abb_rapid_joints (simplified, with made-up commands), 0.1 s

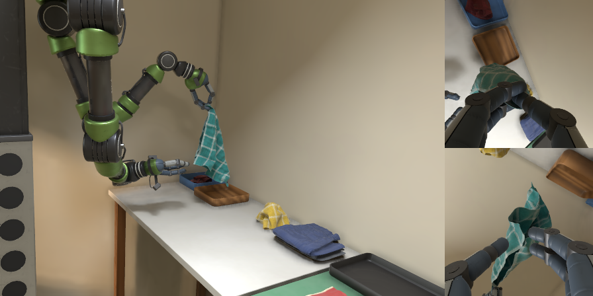R joints -61 8 59 -104 -109 -8, 486 30 993, 99 -12 -1, 9 83 -55, 25, tips 0 -22 145, 12 20 147, -12 21 147. L joints -20 14 127 0 -72 166, 600 60 1222, 51 -1 -86, 76 -47 45, 0, tips 0 -1 144, 12 1 145, -12 -5 148. Torso joints 754. Base. Camera -226 -1282 1376, 55 81 -20, 83 -55 6
T_ROB_R: MoveAbsJ [-60.6,7.6,58.6,-104.2,-108.6,-7.6], v10, fine, tool0;
T_ROB_R: g_MoveTo 24.9;
T_ROB_R: Set_thumb [0.0,-21.5,145.1];
T_ROB_R: Set_index [11.5,20.4,146.6];
T_ROB_R: Set_middle [-11.5,20.6,146.7];
T_ROB_L: MoveAbsJ [-19.7,13.8,127.0,-0.1,-72.4,165.6], v10, fine, tool0;
T_ROB_L: g_MoveTo 0.0;
T_ROB_L: Set_thumb [0.0,-1.1,143.7];
T_ROB_L: Set_index [11.5,1.0,145.3];
T_ROB_L: Set_middle [-11.5,-4.9,147.6];
Set_torso [754.5];
Set_base [0.0,0.0,0.0];

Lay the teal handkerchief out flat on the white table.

T_ROB_R: MoveAbsJ [-59.4,8.8,53.8,-110.0,-108.5,-10.0], v300, fine, tool0;
T_ROB_R: g_MoveTo 25.0;
T_ROB_R: Set_thumb [0.0,-21.8,145.2];
T_ROB_R: Set_index [11.5,20.9,146.8];
T_ROB_R: Set_middle [-11.5,20.0,146.7];
T_ROB_L: Set_thumb [0.0,-23.8,128.2];
T_ROB_L: Set_index [11.5,18.5,135.3];
T_ROB_L: Set_middle [-11.5,18.2,134.8];
Set_base [-0.1,-0.1,0.0];
